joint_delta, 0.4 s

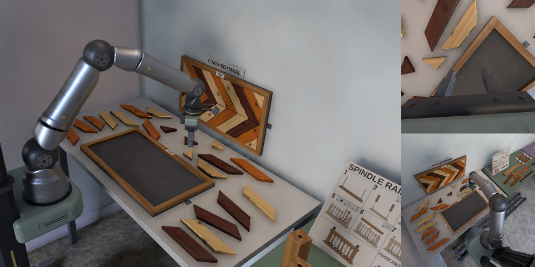R joints 13 29 -8 90 4 61 26, 558 -176 142, 0 0 -100, -74 -67 0, 53. Torso joints 451. Base. Camera -322 -1102 888, 62 62 -49, 73 -68 6

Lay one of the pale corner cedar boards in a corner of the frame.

R427653453314556540812500
